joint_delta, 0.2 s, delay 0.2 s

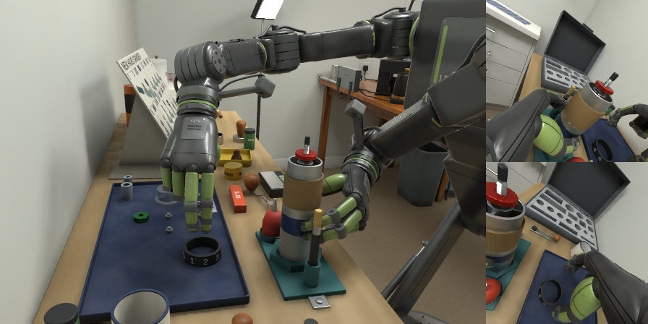R joints 82 17 -82 52 97 -56 -29, 646 -52 86, -1 -1 -100, 53 85 -1, 68, tips 15 5 124, 24 88 126, 6 89 125, -10 40 66, -21 39 60. L joints 89 -1 -128 102 31 -109 -143, 519 24 75, 90 -23 -37, -24 -97 0, 47, tips 15 -16 124, 24 -79 126, 6 -79 126, -10 -43 56, -22 -42 50. Torso joints 374. Base. Camera 859 405 350, -49 -80 -35, -86 51 3

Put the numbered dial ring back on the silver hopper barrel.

R491498470492520531486499t500500500i500500500m500500500r500500500l500500500 L504501503505502498499485t502469492i498517497m500517495r500501500l500500500 T497 B500500500
